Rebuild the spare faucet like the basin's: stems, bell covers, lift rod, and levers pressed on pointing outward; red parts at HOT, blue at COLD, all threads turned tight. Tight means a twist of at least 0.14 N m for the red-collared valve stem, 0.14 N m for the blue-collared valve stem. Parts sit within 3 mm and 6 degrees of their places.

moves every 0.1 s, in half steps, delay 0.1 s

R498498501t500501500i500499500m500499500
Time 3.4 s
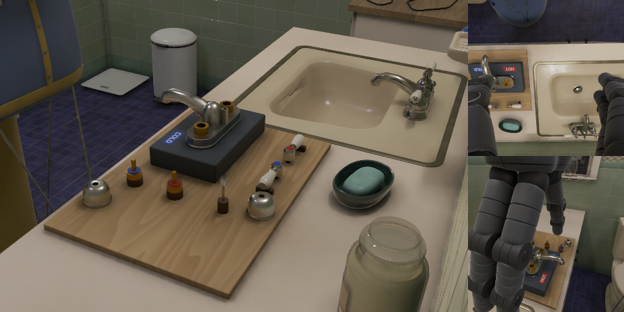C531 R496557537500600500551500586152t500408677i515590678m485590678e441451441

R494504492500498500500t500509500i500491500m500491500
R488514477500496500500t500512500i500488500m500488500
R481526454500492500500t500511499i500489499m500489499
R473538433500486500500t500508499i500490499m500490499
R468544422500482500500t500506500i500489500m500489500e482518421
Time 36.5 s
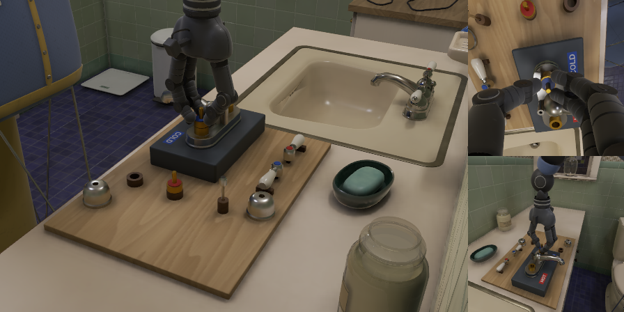C531 R489606467500600500429500571012t500482676i515516677m485517678e428476386

R498506501500596500500
R497506502498594501500e506524488
R497506502498594501500
R497506502500594500500e505522489
R497506502500592500500
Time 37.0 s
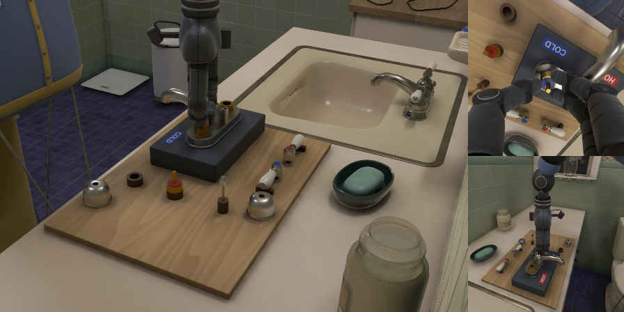C531 R488606467500600500512500599012t500483676i515516677m485517678e429481383

R497506502500592500500e506520491
R497506502498592501500
R498506504498592501500
R500506503500568500500
R498506501500530500500
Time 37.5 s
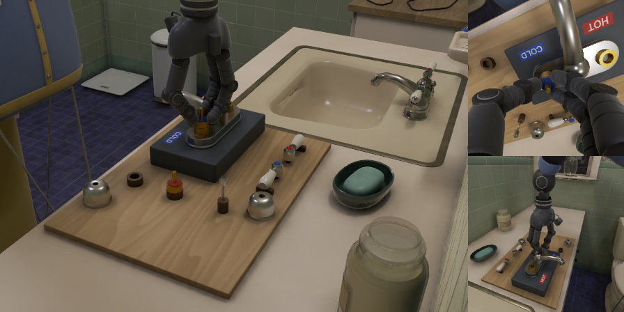C531 R488606467500600500584500555012t500482676i515516677m485516678e430486381

hold
hold
R498494501t500502500i500499500e496494501
R498484501500494500500t500501500i500499500m500499500
R500486500500462500500t500499500i500500499m500500499
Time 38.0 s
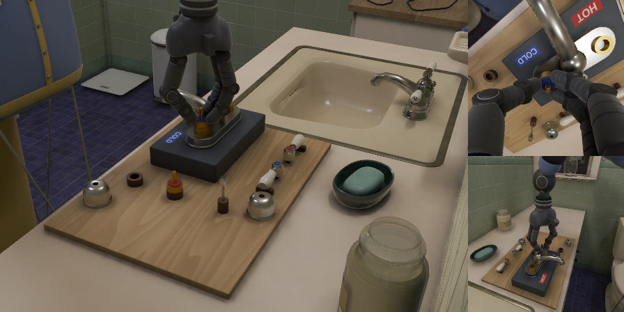C531 R488606467500600500590500543011t500483676i515516678m485516678e430486381

R500490500500428500500t500499500i500500499m500501500e494486505
R501496502500412500500e495482506
R501498502500408500500i500501501m500502501
R501498502499408498500t500499500i500502501
R501498502499410498500t500499501e496486508
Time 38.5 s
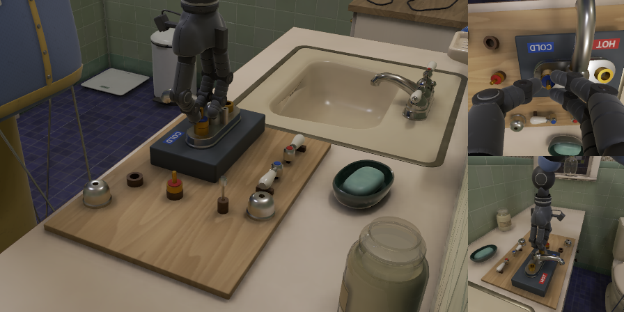C531 R488604467500600500546500589012t500482676i515516677m485516678e429482382

R501498502500410500500
R502498503500408500500e497486510
R502498503499408498500t500499500
R501498504499406498500e498484511
R501498504500404500500
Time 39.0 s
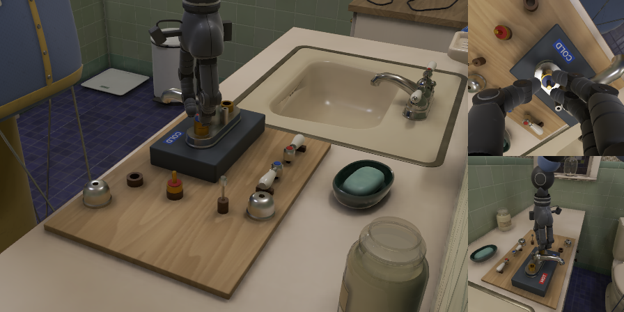C531 R489604467500600500461500592014t500481677i515517678m485517678e428477385

R501498504500404500500e497486510
R501498504500404500500
R500498507500404500500e498482514
R499498506500406500500
R499498506499406498500
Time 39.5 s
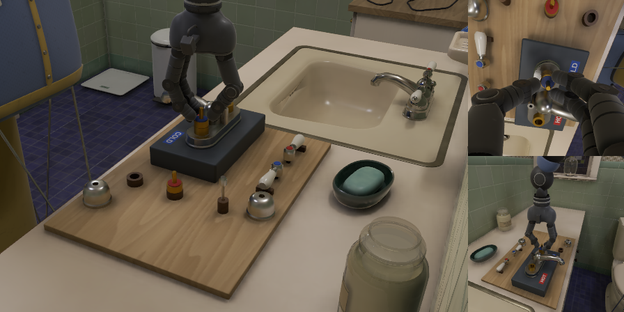C531 R489604467500600500403500523015t500480677i515518678m485517678e427472389

R499498506499404498500e497484512
R499498506500404500500e496480515
R498498504500406500500
R498498504502406499500e495484511
R498500504500404500500
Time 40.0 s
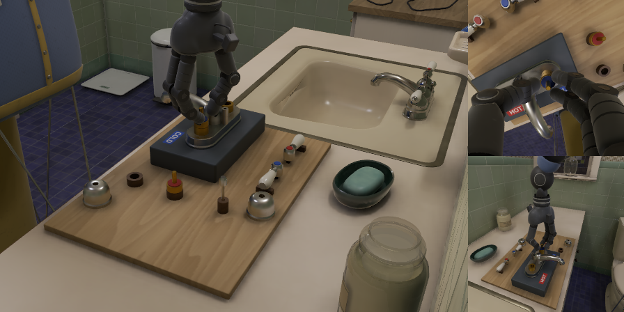C531 R489604468500600500422500437015t500480677i515518678m485517678e426466394

R496498505500404500500
R496498505500404500500e493482515
R497498502500404500500
R497498502500404500500e493482515
R497498502502404499500
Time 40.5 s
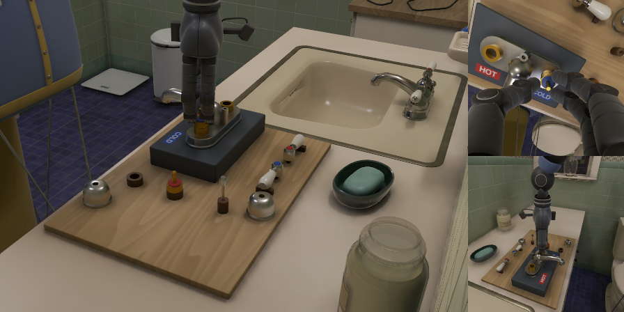C531 R488604468499600500503500400015t500480677i515518678m485517678e425461399

R498498501500430500500
R498498501499470498500
R500498503
R500498503500500500500
hold
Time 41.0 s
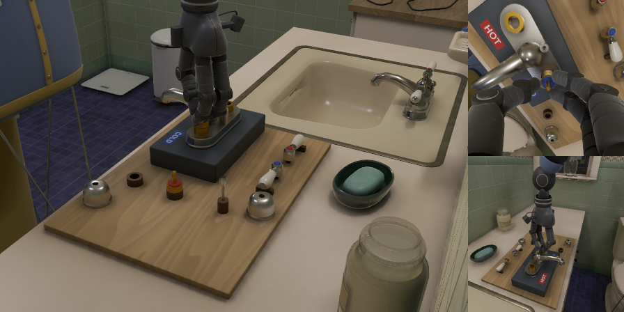C531 R488604468500600500552500414015t500480677i515518678m485517678e424458401

Rt500501500m500499500
R500504503t500502499i500499499m500498499
R500512503t500507497i500495498m500495498
R500514503500524500500t500503499i500498500m500498499e511512495
R500508503500560500500t500506498i500496499m500495499e509516489
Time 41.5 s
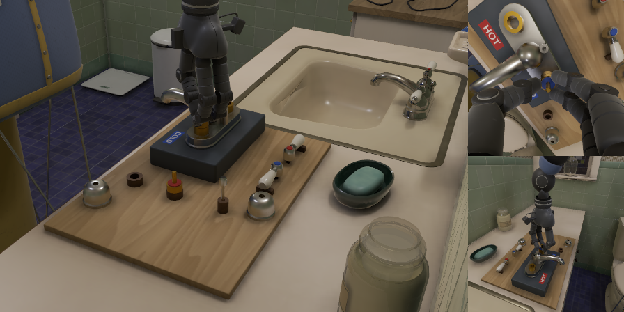C531 R488606468500600500552500414011t500483676i515516677m485516677e425459401

R501506504500580500500t500509497i500494499m500492498e509524481
R501506504501586502500t500505498i500497499m500495499
R501506502501588502500t500502500i500499500m500497500
R501508502500588500500t500501500e509526481
R500506503500588500500e507522482
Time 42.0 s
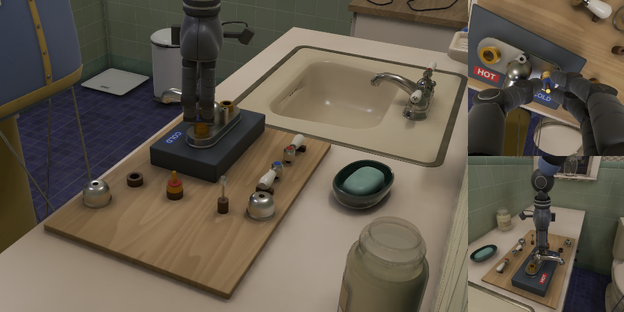C531 R489606468500600500484500401010t500484675i515515677m485516677e426463397

R500506503500586500500
R501508502500588500500
R500508503500588500500e506526481
R500506503500564500500i500501500
R498506504500528500500m500494498
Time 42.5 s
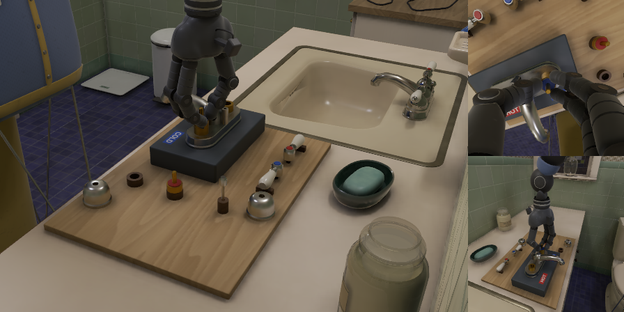C531 R489606468500600500416500446010t500483676i515514676m485518678e427468393

Ri500502501
hold
hold
R498502507t500501500i500501501m500497500
R498494507t500499500i500501500m500500501
R498492507t500498500i500502500m500502500
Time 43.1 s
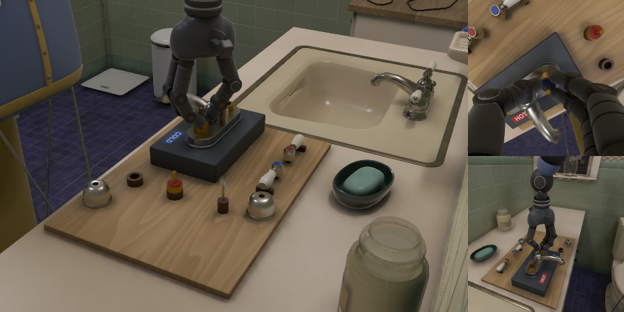C531 R489606468500600500410500456011t500483676i515514677m485519678e427469392

R498494504t500497500i500502500m500503500
R500498503t500496500i500503499m500505499
R500504503t500496500i500503500m500503500
R500512503t500496501i500505501
R500516503m500501500
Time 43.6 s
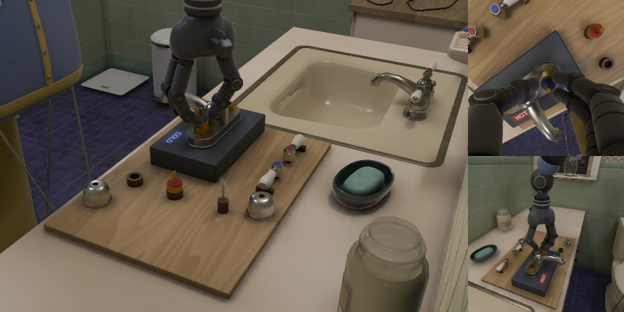C531 R489606468500600500410500456020t500478676i515518676m485523678e427469392

R500512503i500504501
Rt500499500
R498500504
hold
hold
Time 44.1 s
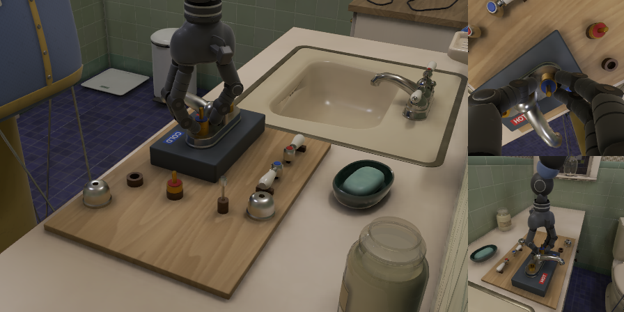C531 R489609468500600500410500456025t500476677i515523677m485523678e429470392

hold
Rt500505500i500496501m500495500
hold
Rt500505500i500496500m500495500
Rt500501500i500499500m500499500
Rt500511496i500491497m500492497
R500498503t500521490i500483493m500484493
Rt500528486i500477490m500478491
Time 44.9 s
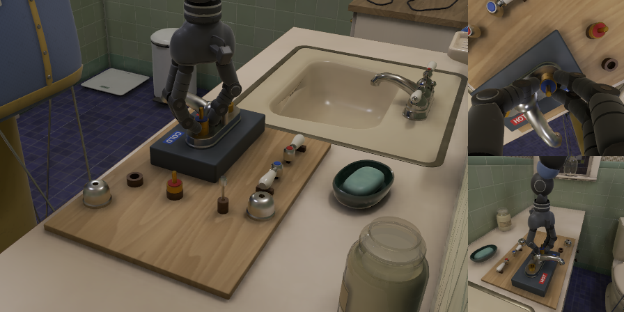C531 R489609468500600500410500456016t500481676i515520678m485519678e429470392

Rt500526487
Rt500526487
hold
R500496503500508500500
R498496501500538500500e500508493
R500496500500566500500
R500498500500576500500
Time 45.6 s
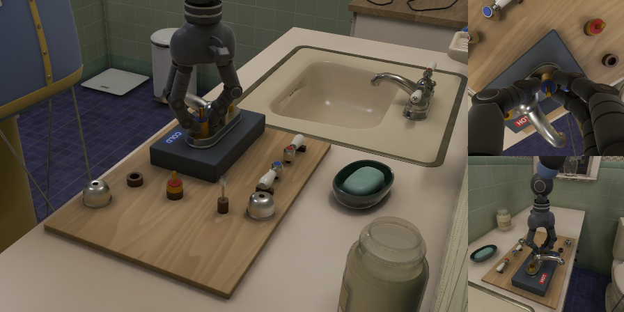C531 R489609468500600500405500468014t500482676i515518677m485518677e429471391

R500498500500578500500e501518484
R498498501500580500500
R500498503500574500500i500481492m500477490
R499498506500544500500
Ri500486494m500474489
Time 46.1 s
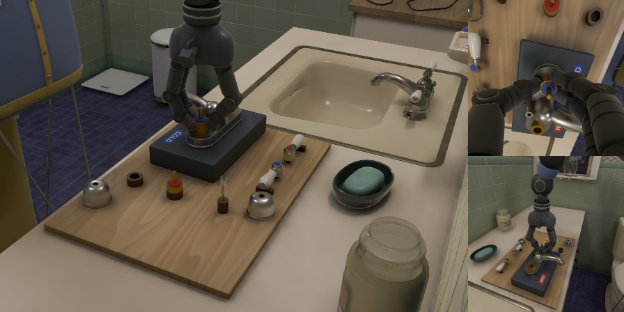C531 R489609467500600501408500539013t500482675i515514677m485521678e429476387

hold
hold
hold
Rt500524489i500488495m500475490
Rt500512495i500494498m500487496
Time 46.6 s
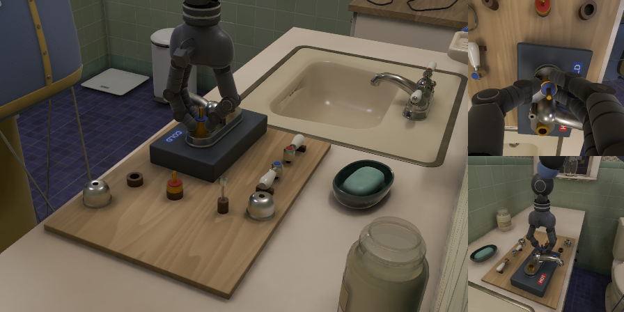C531 R489609467500600501410500544012t500482675i515513676m485521678e429477387

R501496504t500499500i500500499m500499500
Rt500498500i500501500m500501500
Rt500497500i500503500m500502500
Rt500497500i500504500m500503500
Rt500493500i500511500m500506499
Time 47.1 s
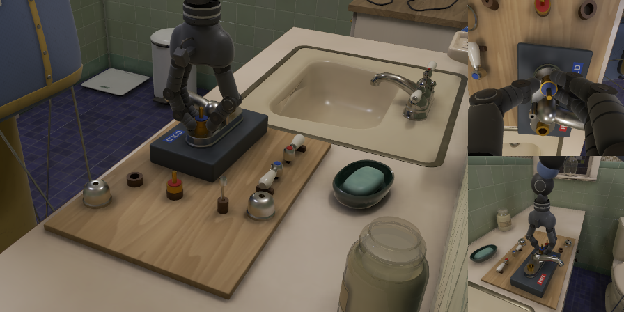C531 R489609467500600501410500544018t500479676i515516677m485524678e429477387

R501498504t500493501i500513501m500506500
Ri500512501m500502500
Ri500504501m500499500
Rt500498500
R500488503t500499500
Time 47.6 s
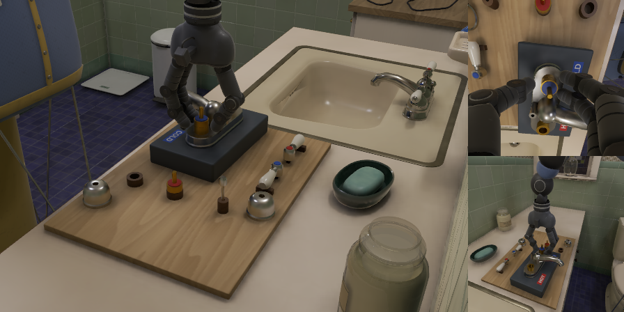C531 R489609467500600501410500544034t500472677i515529678m485529678e429477387

R500470503i500499500e488480504
R496450495498496501500
R492438486498488501500
R486454468500484500500
R480486445501482502500
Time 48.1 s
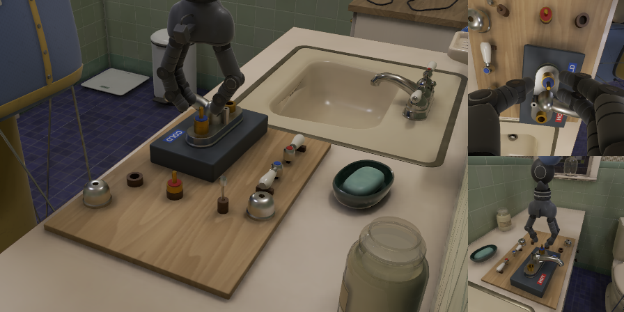C531 R488598464500600500408500539034t500471677i515528678m485528678e424470387

R477514430500478503500e457510457
R476530423500476503500e458516456
R476538426500476503500e461522454
R475544432498478501500e467528455
R481544450498484501500e482530466
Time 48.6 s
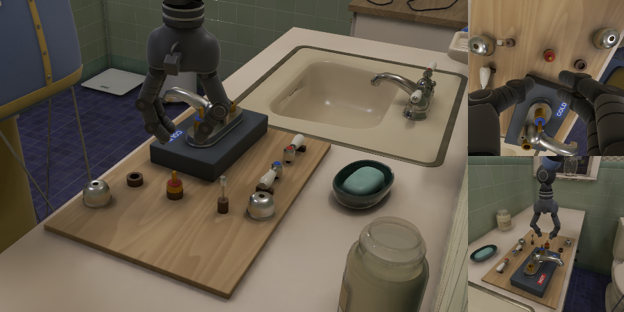C531 R481605444498600501402498518034t500471677i515528678m485528678e411472376

R490540475498490501500e500526480
R496526495e509518491
R500510503499498498500e505510496
hold
R497496502500500500500
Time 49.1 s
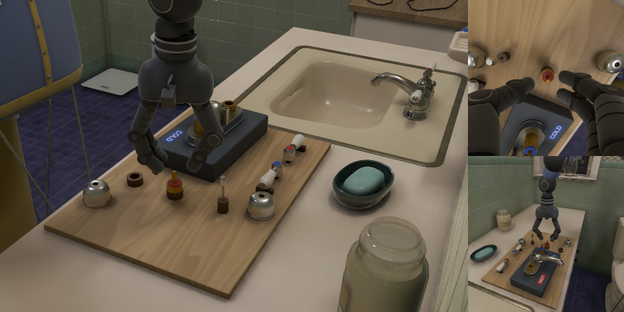C531 R480612439498600501401498511034t500471677i515528678m485528678e410478371

hold
R500498503
R501508504
R501522504
R500534503
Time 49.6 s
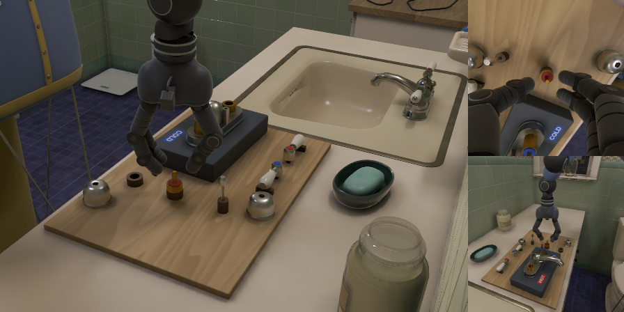C531 R479614439497600501401497511034t500471677i515528678m485528678e410478371

R498542501
R500538503
R500530503e513518498
R498516501
R498504501
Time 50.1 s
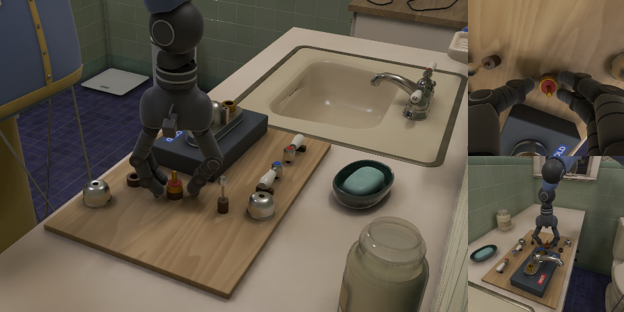C531 R480624439497600501401497511034t500471677i515528678m485528678e415484370

R500498503
hold
Rt500501500i500499500m500499500
Rt500505500i500495500m500495500
hold
Rt500505500i500495500m500495500
Rt500505500i500495500m500495500
